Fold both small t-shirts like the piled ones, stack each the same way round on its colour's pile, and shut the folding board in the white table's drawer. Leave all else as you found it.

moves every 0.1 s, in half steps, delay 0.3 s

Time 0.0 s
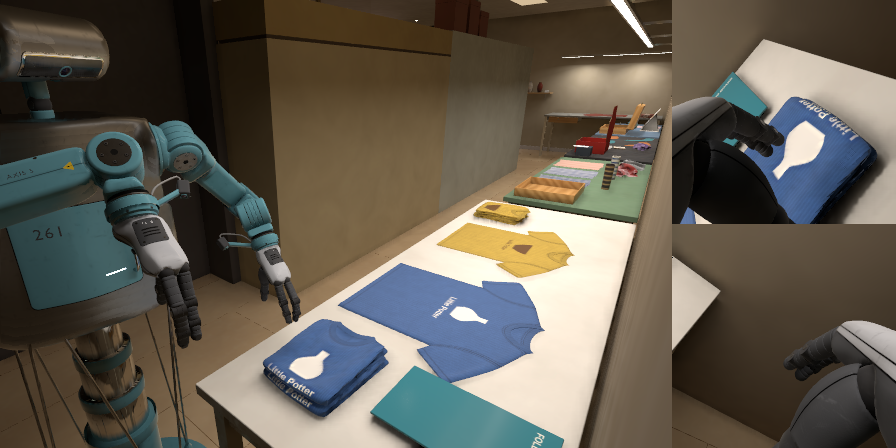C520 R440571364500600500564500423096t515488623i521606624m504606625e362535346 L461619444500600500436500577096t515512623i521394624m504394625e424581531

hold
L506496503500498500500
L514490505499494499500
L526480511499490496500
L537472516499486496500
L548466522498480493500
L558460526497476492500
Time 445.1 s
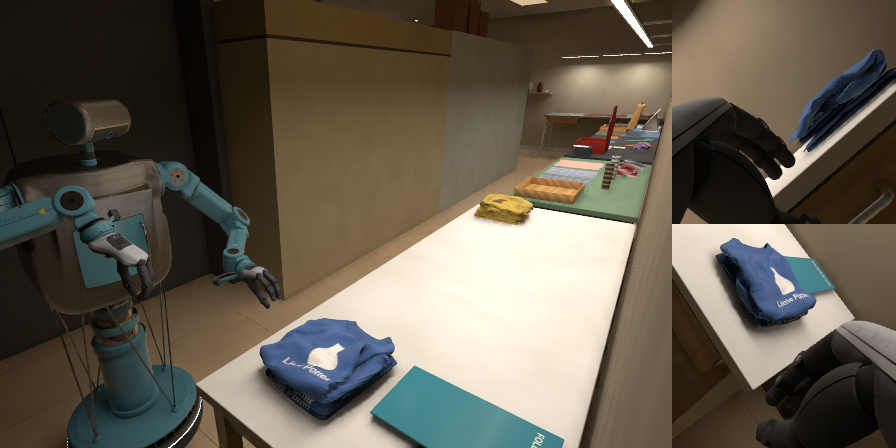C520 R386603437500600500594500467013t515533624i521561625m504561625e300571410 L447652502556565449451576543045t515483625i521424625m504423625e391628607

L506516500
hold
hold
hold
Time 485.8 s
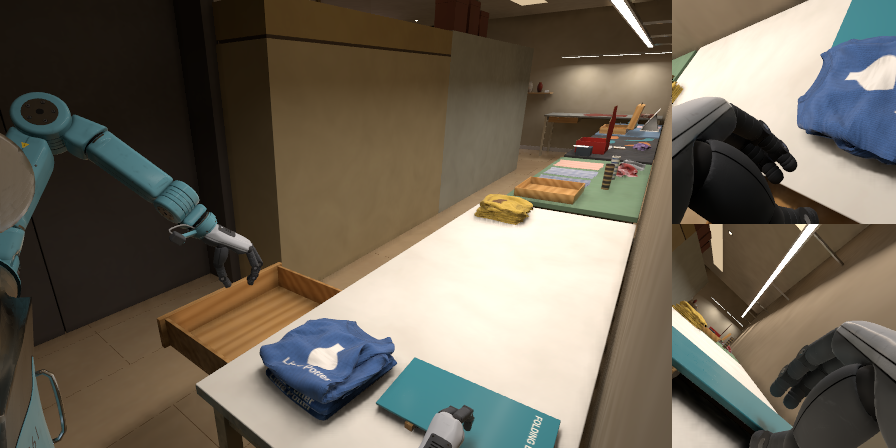C520 R547643378550564558542423549032t515523624i521570625m504570625e466623284 L439603447501600500404501471034t515478624i521428625m504428625e355514442

R515500522
R515500522
R515500522t501501500
R514500520
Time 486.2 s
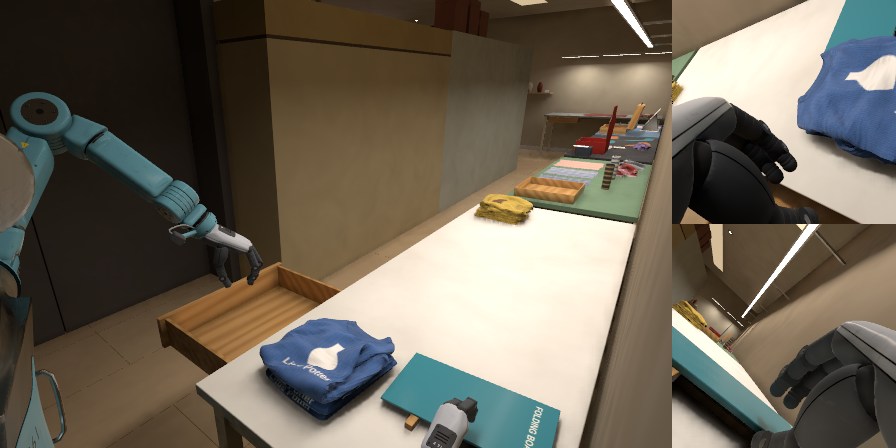C520 R550643382550564558542423548032t514524624i521570625m504570625e468622291 L439603447501600500404501471034t515478624i521428625m504428625e355514442

R512500517t501500500
R510500515t500499500
R507500513
R504500510
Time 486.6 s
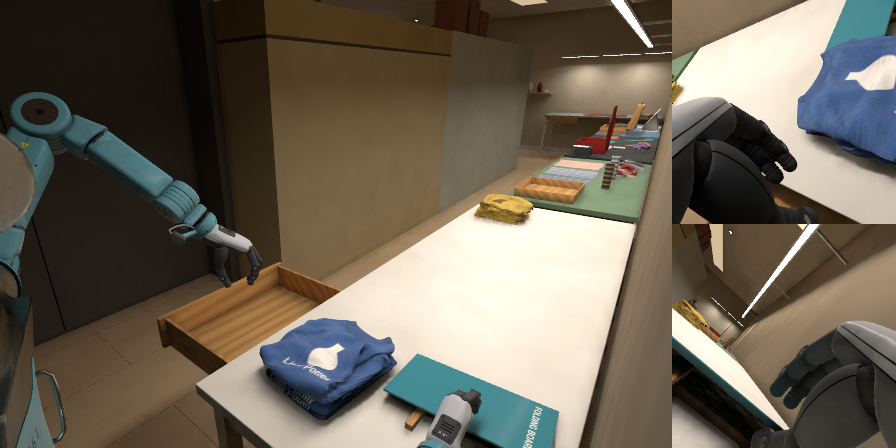C520 R553643386550564558542423549032t515524624i521570625m504570625e469620298 L439603447501600500404501471034t515478624i521428625m504428625e355514442

R503500506
Rt501500501
hold
hold
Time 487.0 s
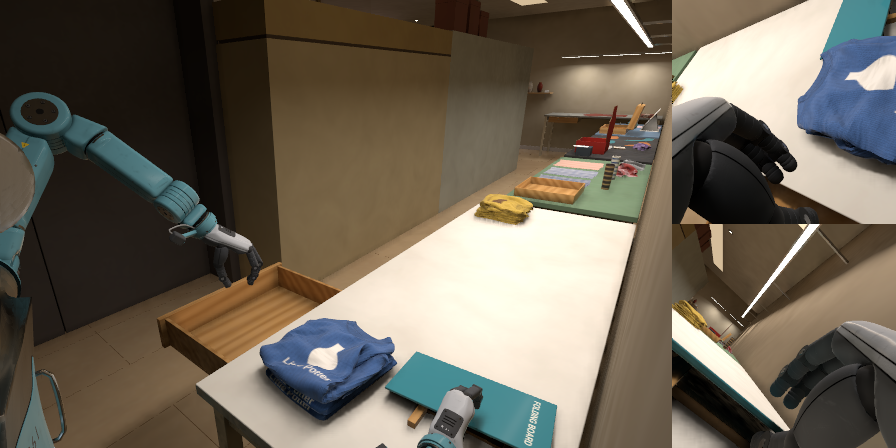C520 R555643388550564558542423549033t515523624i521570625m504570625e469619301 L439603447501600500404501471034t515478624i521428625m504428625e355514442

hold
R500502503500498500500
R501502504500496500500t501500500
R502500507500494500500
R500500508500492500500
R500500508501490501500t501500499e502492516
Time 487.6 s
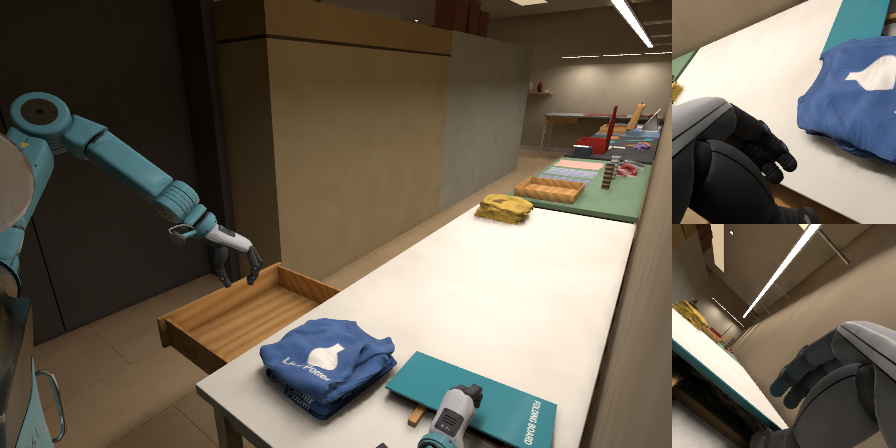C520 R555643389550564558541423549032t515524625i521570625m504570625e470618301 L439603447501600500404501471034t515478624i521428625m504428625e355514442

R502500507501492501500
R502500507500494500500
R501500504500496500500
R500500503500496500500
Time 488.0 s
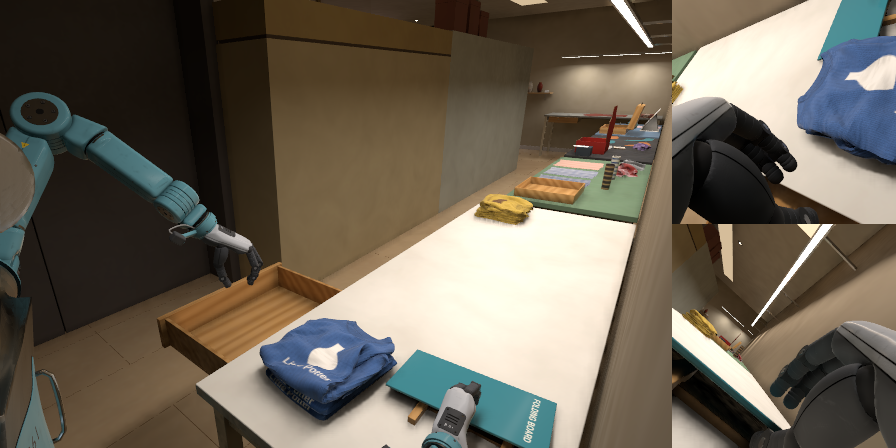C520 R555643390545564561539424551032t515523624i521570625m504570625e470616304 L439603447501600500404501471034t515478624i521428625m504428625e355514442

hold
hold
hold
Rt500499500i500495500m500495500
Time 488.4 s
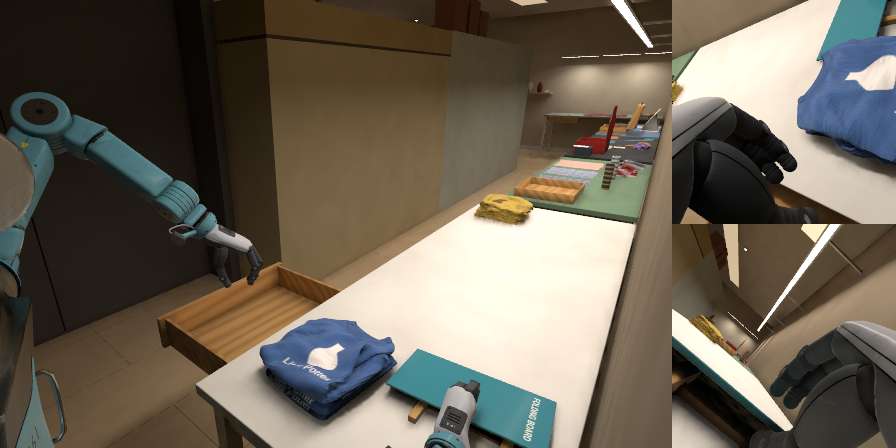C520 R555643391544564563537424553033t515523624i521570625m504570625e471615305 L439603447501600500404501471034t515478624i521428625m504428625e355514442

hold
Ri500495500m500495500
Ri500495500m500495500
Ri500495500m500495500
Ri500494500m500495500
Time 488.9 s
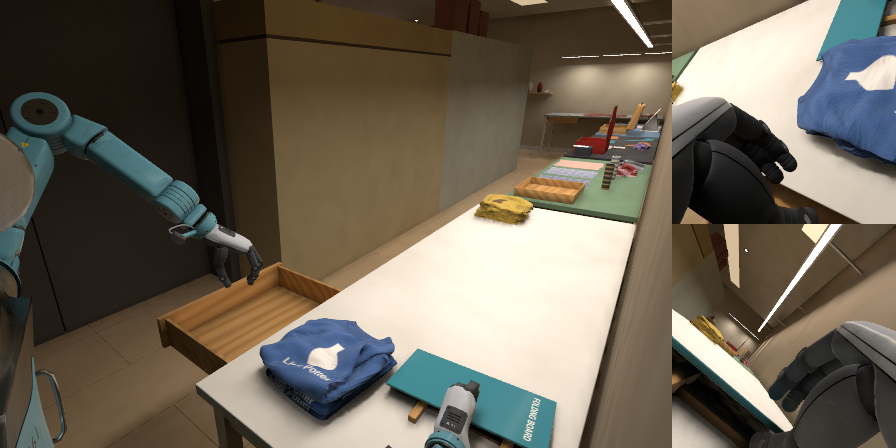C520 R555643391544564563537423553029t515522624i521566625m504566625e471615305 L439603447501600500404501471034t515478624i521428625m504428625e355514442

Ri500494500m500495500
Ri500494500m500495500
Ri500494500m500495500
Ri500494500m500495500
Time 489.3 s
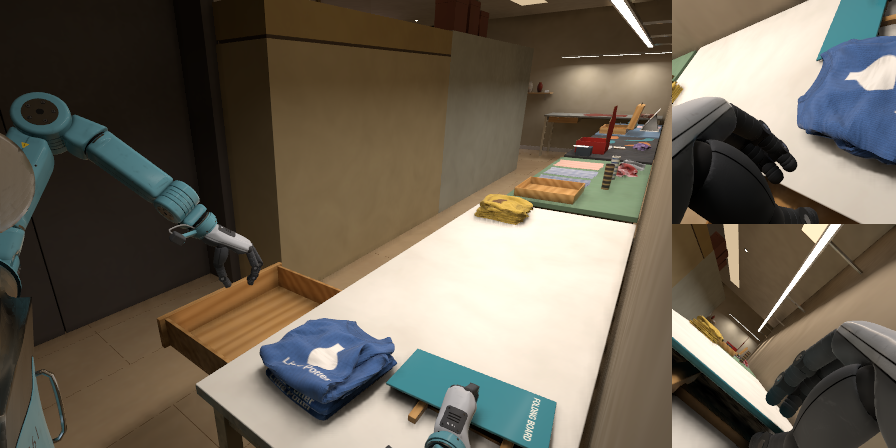C520 R555643391544564563537423553023t515522624i521559626m504560625e471615305 L439603447501600500404501471034t515478624i521428625m504428625e355514442

Ri500494500m500495500
Rt500502500i500498499m500499499
Rt501511498i499493497m500497498
Rt500503501i500499500m500498500
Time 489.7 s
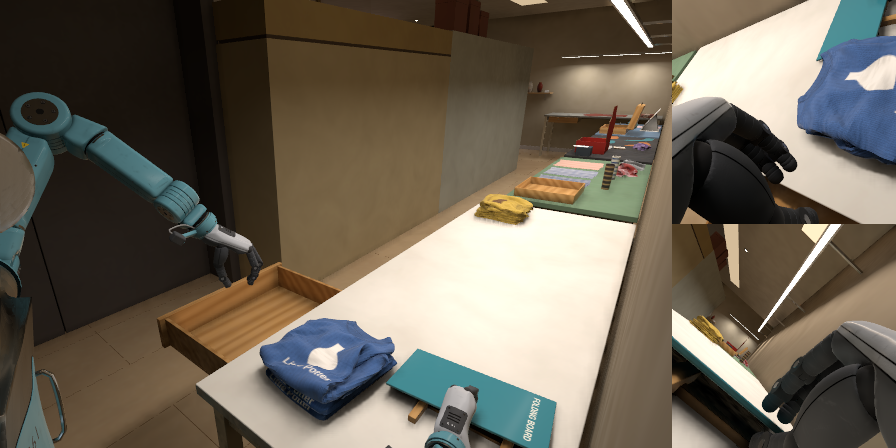C520 R555643391544564563537423553016t515522624i521553626m504554626e471615305 L439603447501600500404501471034t515478624i521428625m504428625e355514442

Rt500507499i500497499m500499500
Ri500497499
Rt500508499i500494498m500497499
hold
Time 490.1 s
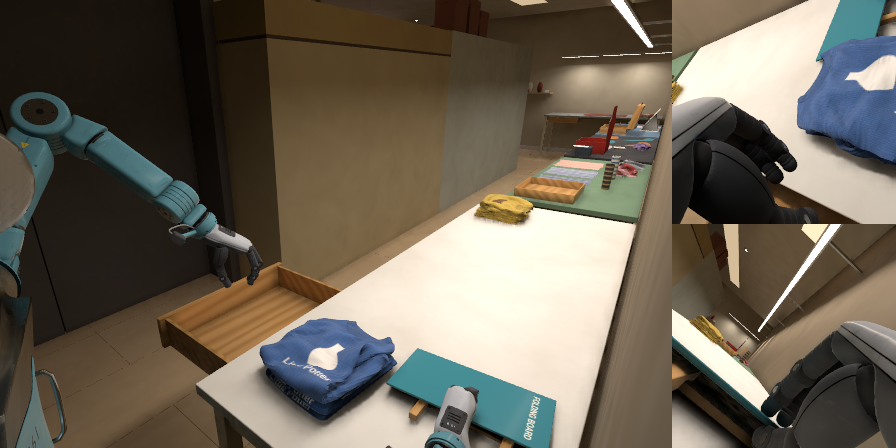C520 R555643391544564563537423553010t515526624i521550625m504551625e471615305 L439603447501600500404501471034t515478624i521428625m504428625e355514442

Ri499494498
Rt501508498i499493497
Rt501509498i499493497m500498500
Rt501511497i499491496m500496499
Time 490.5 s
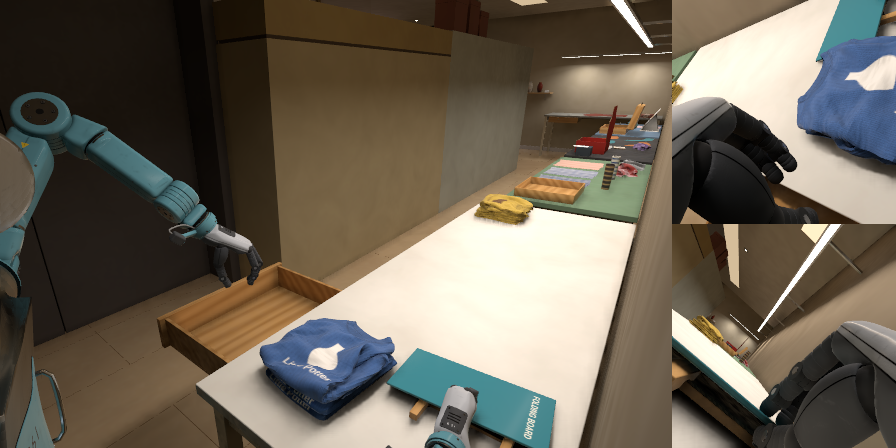C520 R555642391544564563537423552006t515528624i521548625m504549624e471615305 L439603447501600500404501471034t515478624i521428625m504428625e355514442

Rt501512497
R500498503t502514496i499491496
R501490504
R504480507t502516496i498490496m501495498
R506470508
R506458511t502517495i498489495m501495497
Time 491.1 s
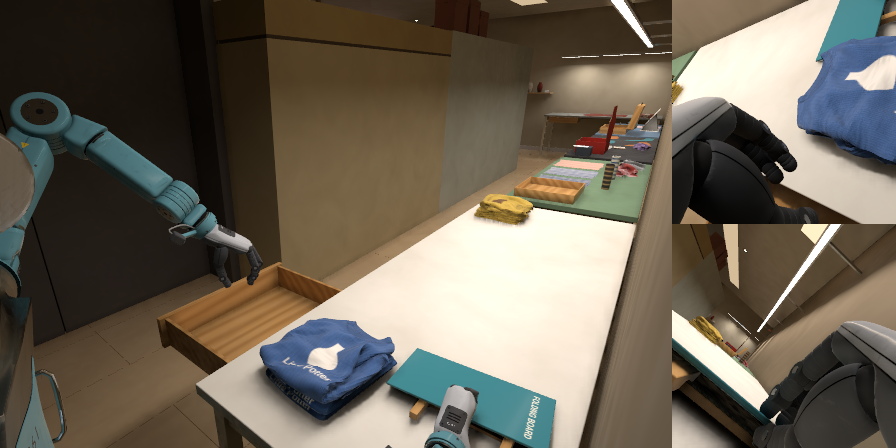C520 R555642391544564563537423552005t515528624i522547624m504549625e471615305 L439603447501600500404501471034t515478624i521428625m504428625e355514442

R507448510496500501500
R504440510493500504500t503519494i501488494m500494497
R502440507492500506500
R499442504492500506500t502520494i501487494
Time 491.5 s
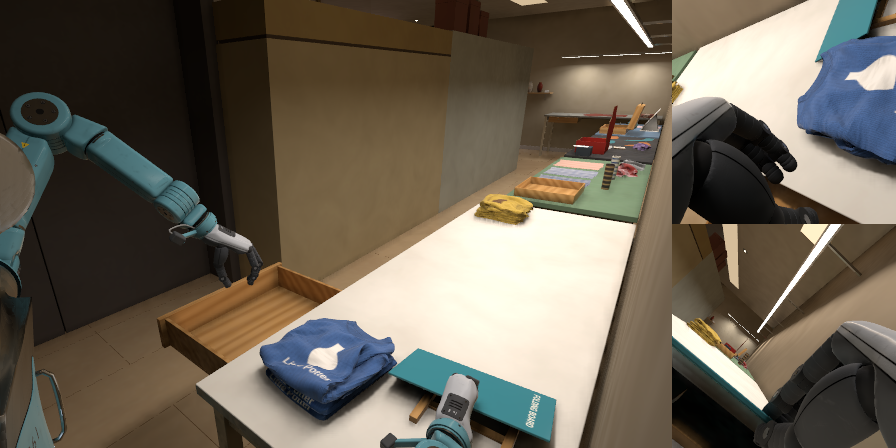C520 R556635393544564563537423553002t515530624i517546624m505547624e475610303 L439603447501600500404501471034t515478624i521428625m504428625e355514442

R496442501490500507500
R493444499489500509500t502522492i497487493m501494497
R491446494489502509500i499485492
R490446493487502510500t502522492i499483492m501493496
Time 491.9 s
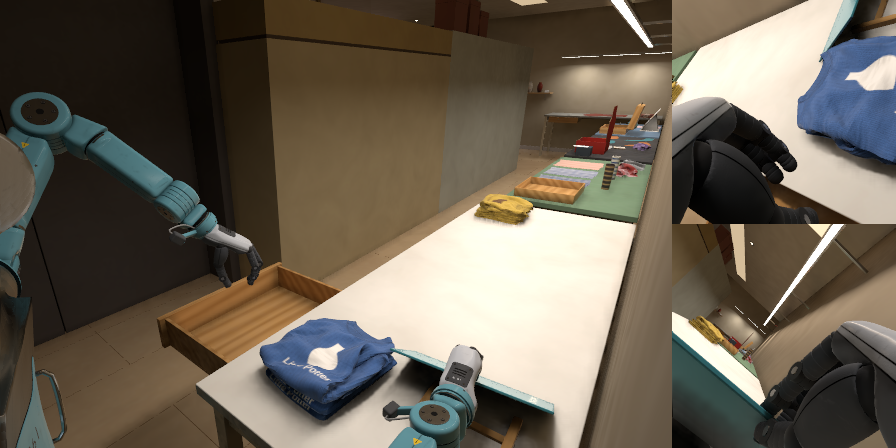C520 R556622395542570559540428557000t516531624i521546624m504547624e484593296 L439603447501600500404501471034t515478624i521428625m504428625e355514442

R489444492487502510500
R486444489487502507500t502522491i498481490m500491494
R480446489489502506500t502524491i498481490m500490494
R479448488490504507500t503525490
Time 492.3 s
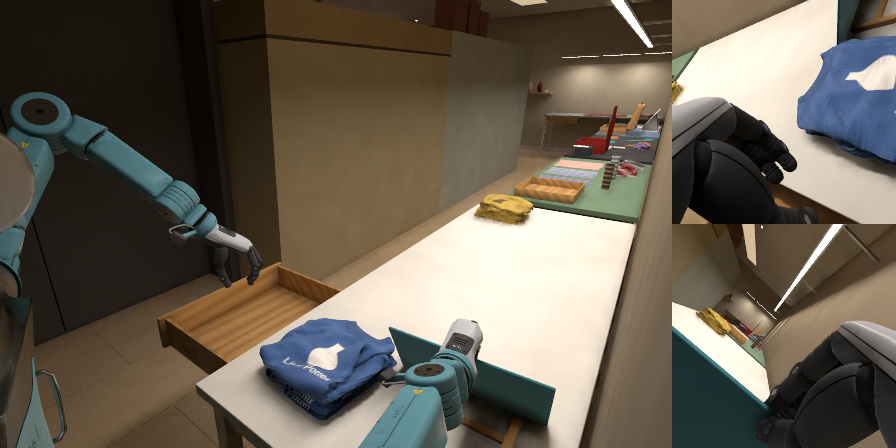C520 R554610394537577552545436562000t516533623i520547624m505547625e488569294 L439603447501600500404501471034t515478624i521428625m504428625e355514442

R474448486490504507500
R469452484492504506500t503527489i497480489
R464456482493504504500
R464458482493504504500t503528488i497479488m502489493
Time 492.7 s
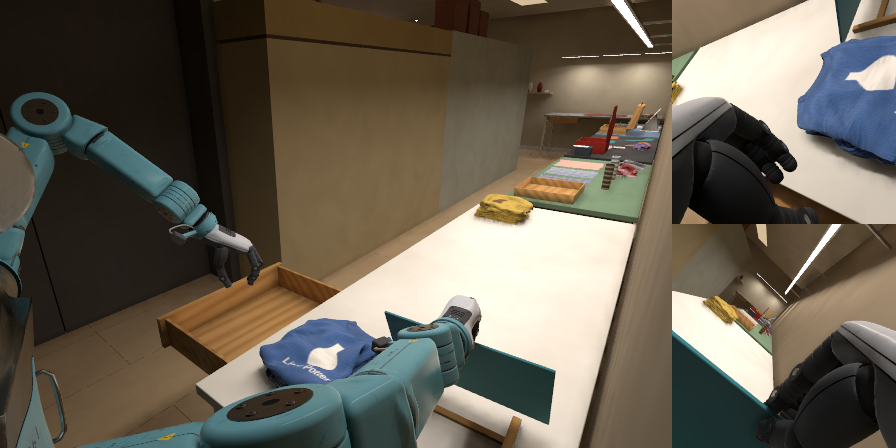C520 R549598390534583544551444566000t515533623i521546624m504547625e485549295 L439603447501600500404501471034t515478624i521428625m504428625e355514442

R466458481493506504500
R466462484493504504500e473448488
R470466485496504504500e483468481
R476474488496502504500e486476483
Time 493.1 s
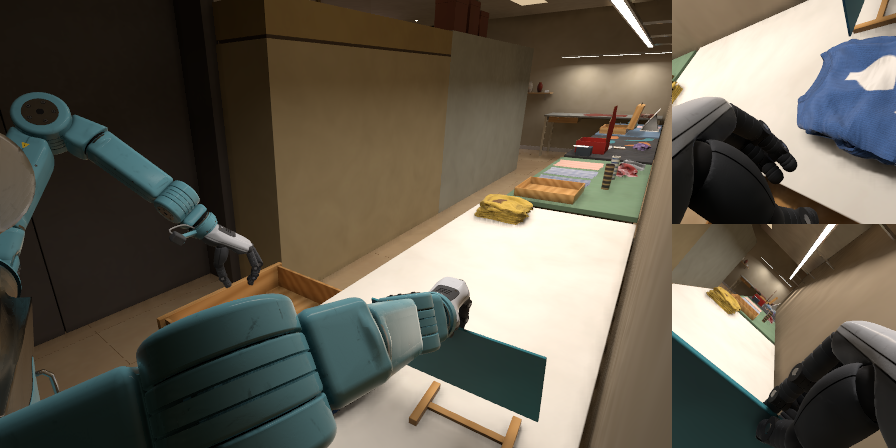C520 R542591387533586540555449566000t515533623i521546624m503547625e479533294 L439603447501600500404501471034t515478624i521428625m504428625e355514442

R481482490
R489488495499502501500
hold
hold
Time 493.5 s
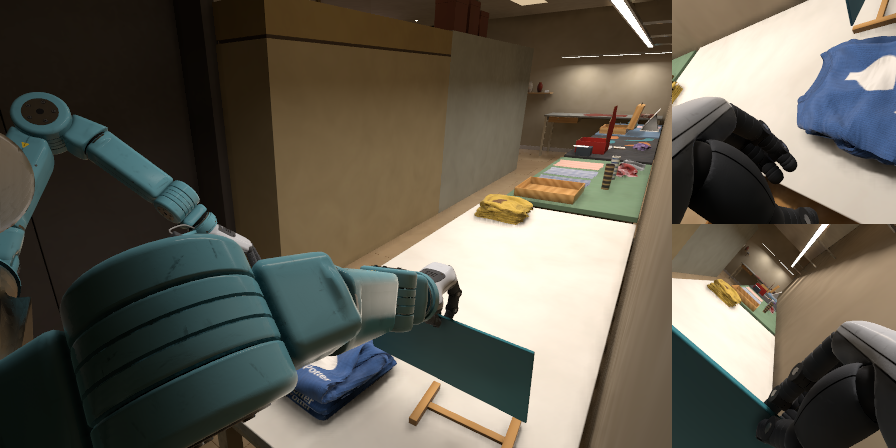C520 R536585384531588536558453567000t515533623i521546624m503547625e476528290 L439603447501600500404501471034t515478624i521428625m504428625e355514442

R499498501
hold
R497494500
R497488500
